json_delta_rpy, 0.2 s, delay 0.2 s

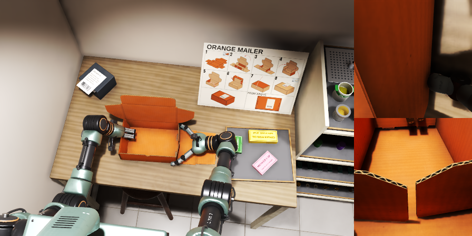R 554 -118 23, 2 91 -41, 100 -1 4, 126, tips 0 -87 137, 12 84 140, -12 82 141. L 570 91 14, 21 -36 -91, 4 93 -35, 20, tips 0 23 129, 12 -15 128, -12 -13 128. Base. Camera 41 -193 1398, 42 5 -91, 12 -99 0

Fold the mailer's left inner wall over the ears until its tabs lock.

{"right": {"middle": {"middle_x": 0.0, "middle_y": -1.4, "middle_z": 0.1}}, "left": {"position": {"x": -0.4, "y": 3.2, "z": 0.7}, "rotation": {"roll": -2.3, "pitch": -0.3, "yaw": -0.7}, "grip": 0.02, "thumb": {"thumb_x": 0.0, "thumb_y": -3.4, "thumb_z": -1.0}, "index": {"index_x": 0.0, "index_y": 4.1, "index_z": -1.0}, "middle": {"middle_x": 0.0, "middle_y": 4.8, "middle_z": -2.0}}}
